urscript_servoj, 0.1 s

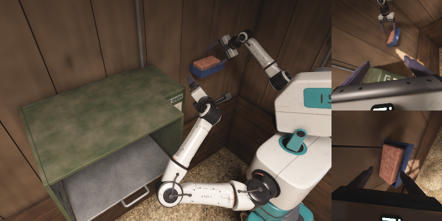R joints 115 14 -69 21 -102 78 93, 754 -245 284, 68 16 -72, -73 -1 -69, 101. L joints 104 58 -53 122 -99 64 -12, 484 122 347, 79 -56 -26, -53 -40 -75, 128. Torso joints 365. Camera -87 728 917, 62 -45 -65, -59 -81 0
servoj([2.0077, 0.2449, -1.2107, 0.3640, -1.7735, 1.3683, 1.6296]) # right
rq_move(54) # right
servoj([1.8177, 1.0181, -0.9276, 2.1264, -1.7316, 1.1193, -0.2170]) # left
rq_move(0) # left
set_torso([0.365])

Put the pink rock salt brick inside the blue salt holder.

servoj([1.9942, 0.3106, -1.2133, 0.4973, -1.7764, 1.3842, 1.6958]) # right
rq_move(48) # right
servoj([1.8193, 1.0200, -0.9255, 2.1279, -1.7290, 1.1208, -0.2168]) # left
